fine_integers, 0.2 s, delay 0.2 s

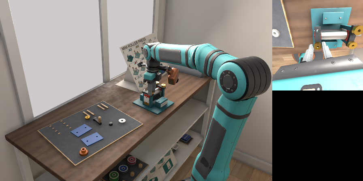R 402 -303 112, -1 0 -100, -11 -99 1, 30. Camera 32 795 740, 34 -81 -47, -92 -39 2
40175,-30300,11238,31323,-1683,-80,2978

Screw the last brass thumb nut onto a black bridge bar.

41691,-29033,15704,31413,-377,-62,3578
